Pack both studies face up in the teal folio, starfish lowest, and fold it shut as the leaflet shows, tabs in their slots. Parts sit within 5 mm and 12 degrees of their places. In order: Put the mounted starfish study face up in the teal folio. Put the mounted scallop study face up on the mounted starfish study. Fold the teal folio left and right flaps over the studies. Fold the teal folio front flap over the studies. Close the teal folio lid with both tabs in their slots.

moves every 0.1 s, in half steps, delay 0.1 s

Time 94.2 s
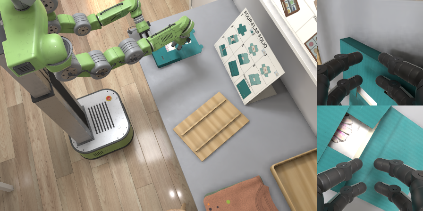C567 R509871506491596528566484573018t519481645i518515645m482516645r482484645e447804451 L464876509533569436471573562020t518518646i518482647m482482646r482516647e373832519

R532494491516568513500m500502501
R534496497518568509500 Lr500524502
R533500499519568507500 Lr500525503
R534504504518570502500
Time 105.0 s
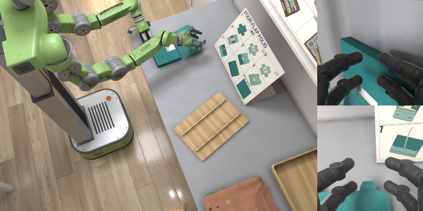C567 R537865506579553532533508406040t519472647i518528647m482527646r482473647e424828444 L465876509534569436471573562020t518518646i518482647m482482646r482518647e373832519

R501518468535498517500 Lr500522503
R497536478534500518500
R494546484534500518500
R492550491534498518500
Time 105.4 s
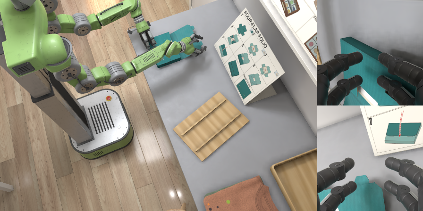C567 R537869500572553545530534411040t519472647i518528647m482528646r482472647e424830437 L465876509534569436471572563020t518518646i518482647m482482646r482518647e373832519

R491544497533498517500
R487524509527496511500
R482506519520490508500
R477482520513482506500
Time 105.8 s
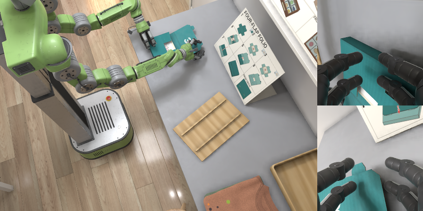C567 R535876501566549557528555421040t519472647i518528647m482528646r482472647e424833434 L465876509534569436471572563020t518518646i518482647m482482646r482518647e373832519

R473466511507472503500 Lr500521502
R469458501499466498500
R469460494496462493500
R471466493493462490500
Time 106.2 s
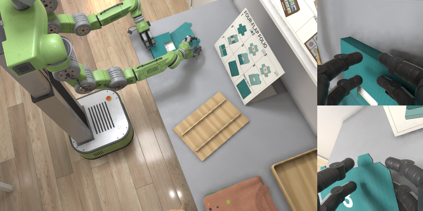C567 R528870503553548570542557430040t519472647i518528647m482529647r482472647e424833432 L465876509534569436471572563020t518518646i518482647m482482646r482518647e373832519

R471472493493462486500
R470474491492464484500
R467476491490464485500m500498500
R462478489489466483500
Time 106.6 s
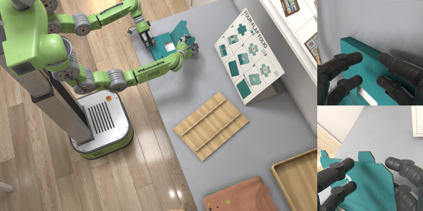C567 R522864502539547579564548440040t519472647i518528647m482529647r482472647e424833429 L465876509534569436471572563020t518518646i518482647m482482646r482517647e373832519

R455480487487468480500
R450484486486470478500
R450486486487470477500m500497499
R450494486487470477500
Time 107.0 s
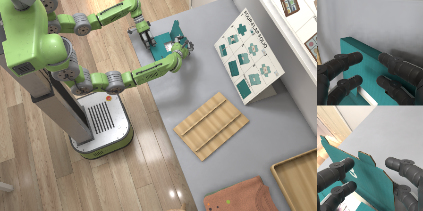C567 R512860499528550582582532453040t519472647i518528647m482529647r482472647e422834427 L465876509534569436471572563020t518518646i518482647m482482646r482517647e373832519

R450498483486472476500m500497499
R453502483486472476500
R457506486487472477500
R460512486487472477500
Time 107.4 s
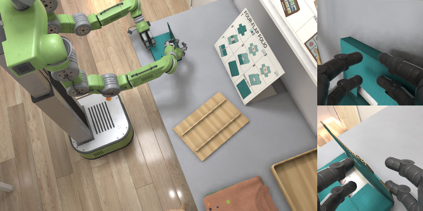C567 R502860495521553582594513468040t519472647i518528647m482528647r482472647e416836425 L465876509534569436471572563020t518518646i518482647m482482646r482517647e373832519

R462516487488472474500
R461520485486474476500
R461524485483476475500
R462530487483478475500m500496500
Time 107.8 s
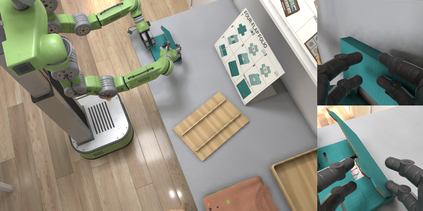C567 R494863493515558580599493486040t519472647i518528647m482529647r482472647e412838423 L465876509533569436471572563020t518518646i518482647m482482646r482517647e373832519

R466532489483480478500m500496499
R476526492487486484500 Lr500522503
R485516496492490491500m500495499
R496504498499498498500
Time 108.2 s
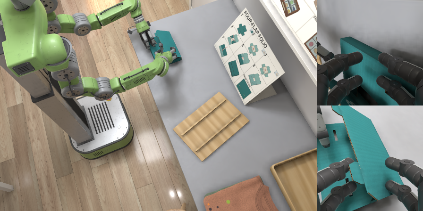C567 R488869490514563576598478500040t519472647i518528647m482530647r482472647e406840422 L465876509534569436471572563020t518518646i518482647m482482646r482517647e373832519

R506494501503504505500m500494499
R516482506509512513500
R526472509513518520500
R532470512516520523500m500495499
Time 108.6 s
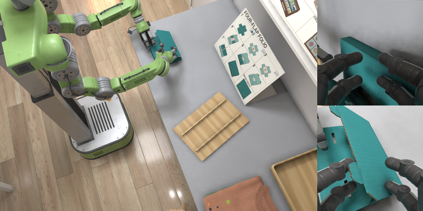C567 R490867491515561578598483495040t519472647i518528647m482528647r482472647e407840422 L465876509534569436471572563020t518518646i518482647m482482646r482518647e373832519

R536472514517522525500
R536478514515524526500
R535482513515524526500m500499500
R537486512512526526500
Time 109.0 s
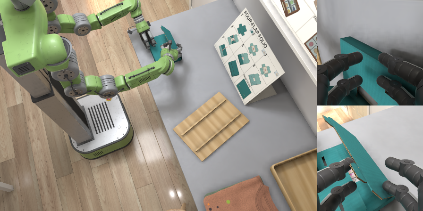C567 R498862494517556582598502479040t519472647i518528647m482525646r482472647e413837424 L465876509534569436471572563020t518518646i518482647m482482646r482518647e373832519

R539490512511526524500
R543494510511528524500m500501500
R547498505513526523500
R546498493511524519500
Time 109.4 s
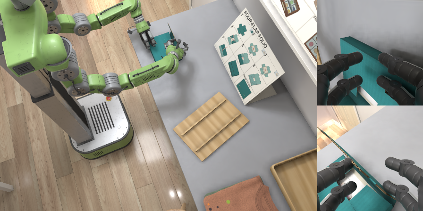C567 R506860496522552583590522462041t519471647i518528647m482526646r482472647e418835425 L465876509534569436471572563020t518518646i518482647m482482646r482518647e373832519

R541496482507518514500t500501499m500501500
R528496474503512508500
R516496473
R507498481m500501500
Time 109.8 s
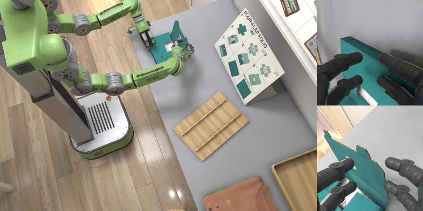C567 R514859493526550582583532454040t519472646i518528647m482527646r482472647e422833425 L465876509534569436471572563020t518518646i518482647m482482646r482518647e373832519

hold
hold
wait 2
R502494503497504499500t500497500i500503500m500503500r500497500 Lr500521502
R509488506494510499500t500491500i500509500m500509500r500491500
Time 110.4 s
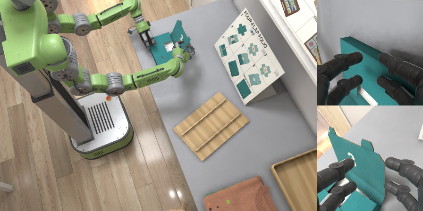C567 R514859491527550582583531454040t519472646i518528647m482528646r482472647e422833424 L465876509534569436471572563020t518518646i518482647m482482646r482518647e373832519

R517476511489520498500t500486500i500514500m500514500r500486500
R523466513484528498500t500484500i500517500m500517500r500483500
R524460518482532498500t500483500i500518500m500518500r500482500
R522464522482534498500t500483501i500518500m500518500r500482500
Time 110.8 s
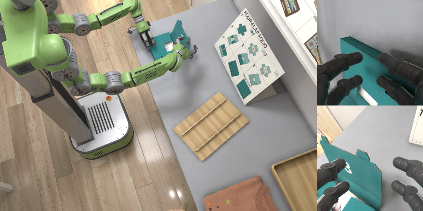C567 R518855492537556575577527442067t519458646i518541647m482541647r482459647e421832426 L465876509534569436471572563020t518518646i518482647m482482646r482517647e373832519

R512472536481536496500t500486501i500515500m500515500r500485500
R498486552479536497500t500491500 Lr500522503
R484498566479536497500i500504499
R476506576479536497500e487494557
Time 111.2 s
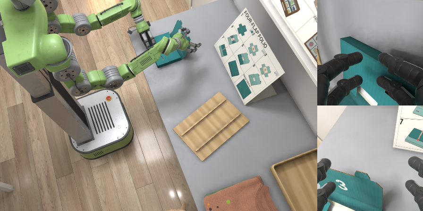C567 R521849499554564555560517422106t519439647i518561647m482560647r482440647e420829433 L465876509534569436471572563020t518518646i518482647m482482646r482517647e373832519

R473510578481536496500e491490562
R474510573482532498500e497484564
R479508555486524497500
R486506536492516498500
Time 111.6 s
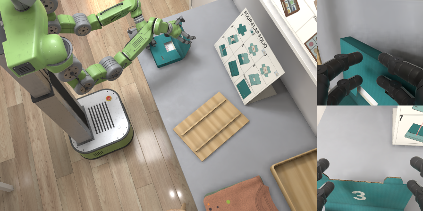C567 R516851513566569532540504408108t519438647i518562646m482562647r482438647e418827445 L465876509533569436471572563020t518518646i518482647m482482646r482517647e373832519

R492502517 L493516497
hold
R499500498500500500500
hold
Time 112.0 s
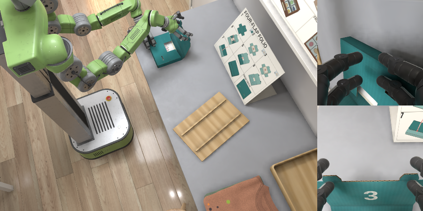C567 R515852518568569524533501406108t519438647i518562646m482562647r482438647e418825450 L465876509533569436471572563020t518518646i518482647m482482646r482517647e373832519

R500500500498500501500
R503502501498500504500
R506504501497500509500
R508508502493500519500
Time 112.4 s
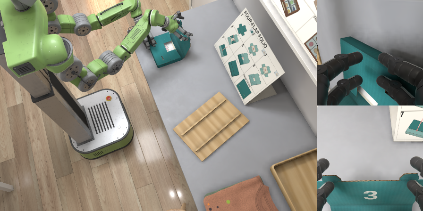C567 R515852518567570523533500406108t519438647i518562646m482562647r482438647e419824450 L465876509533569436471573563020t518518646i518482647m482482646r482517647e373832519

R508512502490500528500
R507518503491500526500
R503524501495500518500
R499522498500500500500
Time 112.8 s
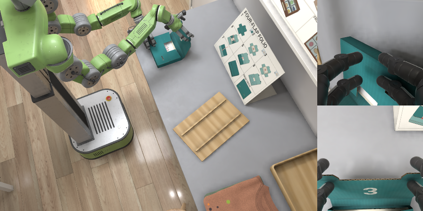C567 R516856518555582519533500406108t519438647i518562646m482562647r482438647e425818455 L465876509533569436471572563020t518518646i518482647m482482646r482517647e373832519

R498518497505500482500
R493516497509500470500
R493514497513500465500t500501500
R493516497514500464500t499501500 Lr500522503
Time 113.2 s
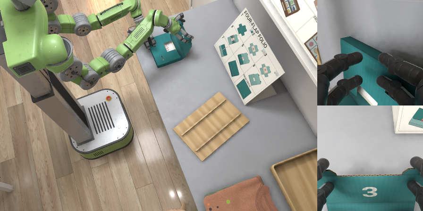C567 R516858518565573522533500405108t519438647i518562646m482562647r482438647e422822452 L465876509533569436471573563020t518518646i518482647m482482646r482517647e373832519

R492516496512500463500
R489516495512500463500
R487518494512500463500
R484522494513500465500i500501501
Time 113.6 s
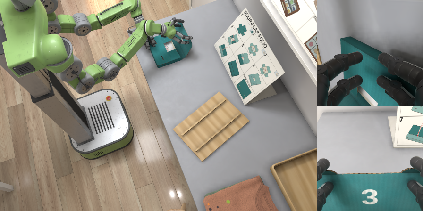C567 R515860518581552528532500405108t519438647i518562646m482562647r482438647e413833446 L465876509533569436471573563020t518518646i518482647m482482646r482518647e373832519

R484524494512500468500
R488520496508500476500
R491512497504500485500
R491500497
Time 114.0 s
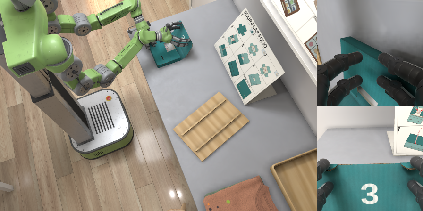C567 R513863517589534530532500405108t518438647i518562647m482562647r482438647e406840441 L465876509533569436471572563020t518518646i518482647m482482646r482518647e373832519

R491490497499500503500i500500499
R489476495496500515500
R487466494492500524500
R488466496492500524500
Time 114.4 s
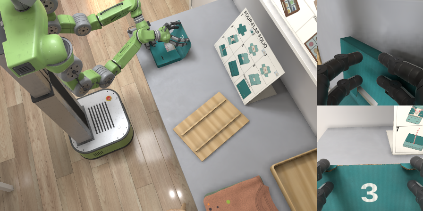C567 R511860516587539530532500405107t518438647i518562647m482562647r482438647e405840440 L465876509533569436471572563020t518518646i518482647m482482646r482518647e373832519

R492476498493500519500
R496488501495500511500
R498494501
hold
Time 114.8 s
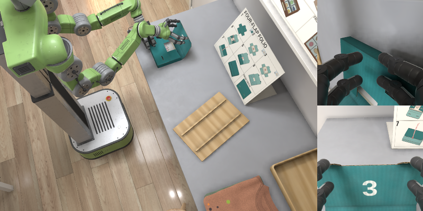C567 R509856516582550528532500405108t518438647i518562646m482562647r482438647e406836441 L465876509533569436471572563020t518518646i518482647m482482646r482518647e373832519

hold
hold
hold
R499494496501492502500t500505500i500494500m500495500r500505500
R498484494499484503500t500511500i500488500m500489500r500510500
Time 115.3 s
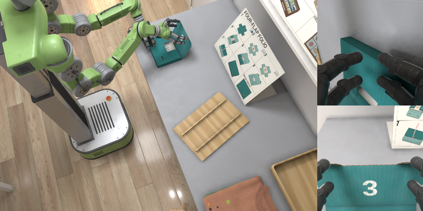C567 R509856516582550528533500406107t518439647i518562646m482562647r482438647e407836441 L465876509533569436471572563020t518518646i518482647m482482646r482518647e373832519

R497472488496472505500t500511500i500487500m500488500r500511500
R498460482494460506500t500507500i500488500m500488500r500511500
R497452481493452507500t500504500i500487500m500488500r500511500
R498450482493448507500t500504500i500488500m500488500r500511500
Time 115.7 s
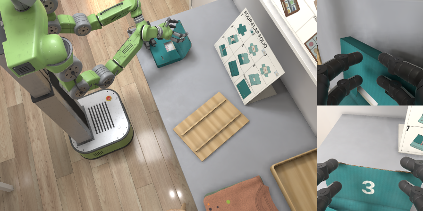C567 R508850513572554544553499415080t518450647i518547646m482547647r482451647e407835437 L465876509533569436471572563020t518518646i518482647m482482646r482518647e373832519

R503460486493446507500t500506500i500488500m500488500r500511500
R509474492493446507500t500508500i500495500m500489500r500512500
R516494499493446507500t500509500i500495500m500495500r500505500
R522512504492446510500t500510500i500496500m500496500r500505500
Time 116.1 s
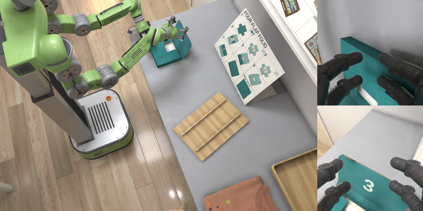C567 R508843512549559564580497440061t518458647i518535646m482534647r482465647e413831434 L465876509534569436471572563020t518518646i518482647m482482646r482518647e373832519

R526522507492446510500t500502499i500495499m500495499r500505499 Lr500521503
R526524507494446509500t500509498i500483497m500483496r500519496
R526526507493446507500t500504500i500499500m500500501r500501500
R526526507493448507500t500507500i500494499m500495499r500506499
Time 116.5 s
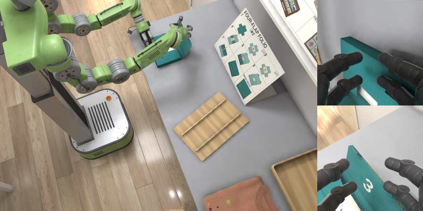C567 R512848513519565574597501474040t518468646i518524645m482523645r482476645e429823437 L465876509534569436471572563020t518518646i518482647m482482646r482518647e373832519

R521526506493452507500t500500501i500507502m500508502r500492502
R512528504493458507500
R493536497494472506500m500506501r500494501
R479538490498484504500 Lr500520502
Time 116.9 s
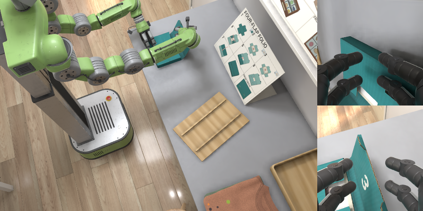C567 R515854514492569572600505507044t518469646i518529647m482530647r482470647e447809441 L465876509534569436471572563020t518518646i518482647m482482646r482518647e373832519

R460528483501488504500
R450508478503488505500
R440496475506488506500
R435494474506488508500
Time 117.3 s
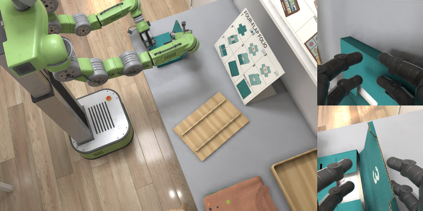C567 R507858511483567572598508516045t518469647i518530647m482532647r482469647e446811439 L465876509533569436471572563020t518518646i518482647m482482646r482517647e373832519

R431502472504486509500e463534481 Le501502502
R428514471503484508500m500499500
R435528474502484506500
R442536478500484507500
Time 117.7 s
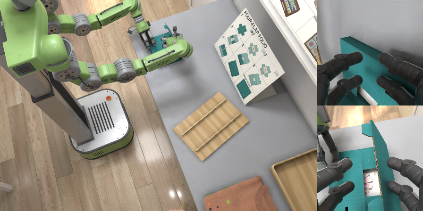C567 R492859505474564572596511525045t518469647i518530647m482532647r482469647e437819435 L465876509533569436471572563020t518518646i518482647m482482646r482517647e373832519

R458544484501488504500
R472544490500492500500m500498500
R484536494
R492522498
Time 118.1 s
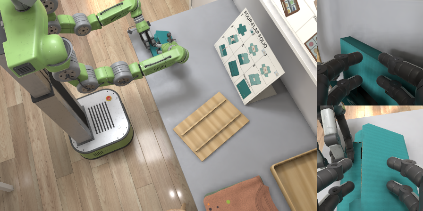C567 R485867502468564570594512532045t518469647i518530647m482531647r482469647e432823433 L465876509533569436471572563020t518518646i518482647m482482646r482518647e373832519

R497512499500500500500
hold
hold
hold
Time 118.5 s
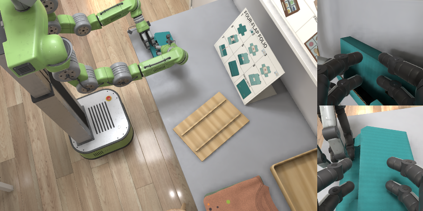C567 R484869502468564570594512532045t518469647i518530647m482530647r482469647e432824433 L465876509534569436471572563020t518518646i518482647m482482646r482518647e373832519

R504502502500500500500m500501500
R508506504501500497500
R514510507502500496500
R517514511503500493500m500502500
R512518507504502488500
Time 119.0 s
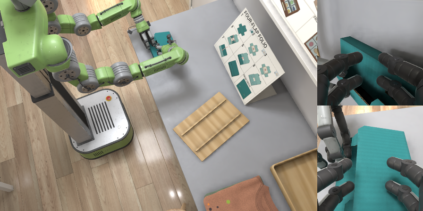C567 R486870502469564570594510533045t518469647i518530647m482529646r482468647e433824433 L465876509534569436471572563020t518518646i518482647m482482646r482518647e373832519

R505520504504502485500m500503500r500503499
R501516502506500487500m500504500r500504499
R500510500503500491500m500504501r500505499
R500506500501500494500
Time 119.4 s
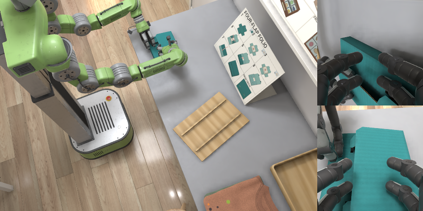C567 R487873503475564572595501532045t518469647i518530647m482530646r482467647e431827433 L465876509534569436471572563020t518518646i518482647m482482646r482518647e373832519

R500504500501500497500r500505500
hold
hold
hold
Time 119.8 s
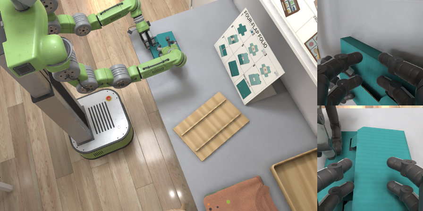C567 R487874503476564573595498532045t518469647i518530647m482532646r482469647e430828432 L465876509534569436471572563020t518518646i518482647m482482646r482518647e373832519

Rm500501501r500503499
R498502501
R498504501501500497500
R496506501502500496500
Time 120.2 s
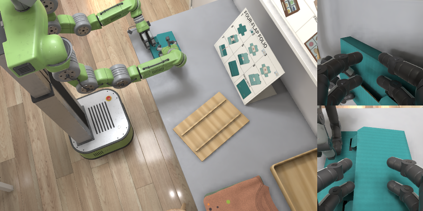C567 R487874503476564573595498532045t518469647i518530647m482532647r482469647e430828432 L465876509534569436471572563020t518518646i518482647m482482646r482518647e373832519

R494506499502500496500m500500501
R494506499501500497500m500499500
hold
R498504501500500500500
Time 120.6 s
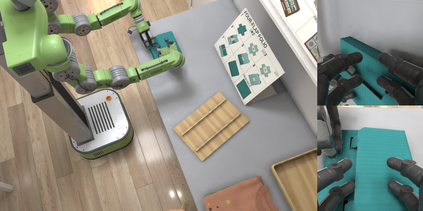C567 R487875503479564574595495532045t518469647i518530647m482533647r482470646e428829431 L465876509534569436471572563020t518518646i518482647m482482646r482518647e373832519

Rm500498500r500501500
Rm500498500
hold
R498500501498500504500m500497500
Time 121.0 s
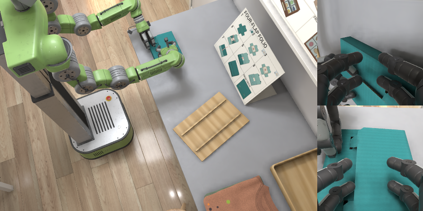C567 R487875503479564574595494532045t518469647i518530647m482533647r482470646e427830431 L465876509534569436471572563020t518518646i518482647m482482646r482518647e373832519

R498500501498500508500r500501500
R500498500496500515500
R500496500492500524500m500497499r500500501
R505496504491502526500m500496499r500499500 L493518497
